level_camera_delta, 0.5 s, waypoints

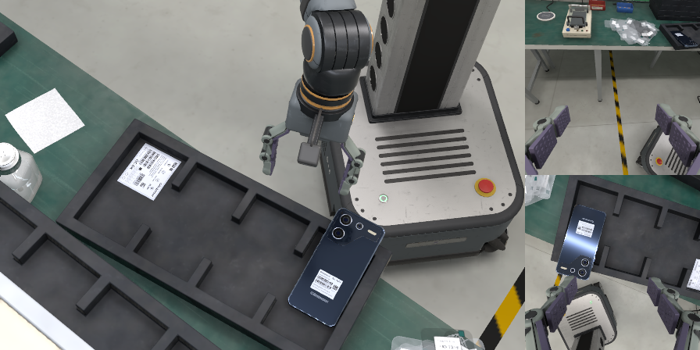R 72 955 513, -9 97 -23, -96 -3 27, 91. L 739 885 538, -57 60 -56, -75 -9 66, 106. Camera 1859, 1 88 47, 100 -1 0

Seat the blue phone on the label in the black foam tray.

R558552442480529505500 L500500500500500500500
